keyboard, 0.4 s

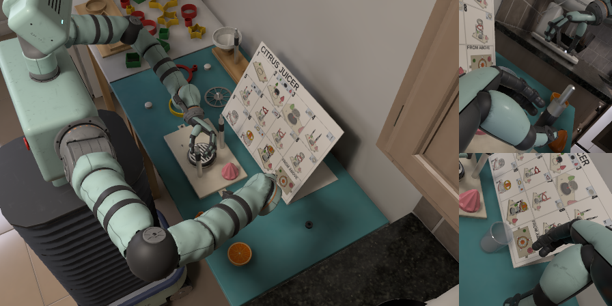R 83 1007 594, -1 100 0, 35 0 94, 65, tips 12 0 104, 17 78 106, 4 78 105. L -97 1071 788, -26 23 -94, -96 0 27, 26, tips 13 -20 105, 18 -58 105, 4 -58 105. Base. Camera 1999, -1 81 59, 100 1 0

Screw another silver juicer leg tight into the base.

R> x1 L> a2 f1 s5 q13 middle 0 -1 0
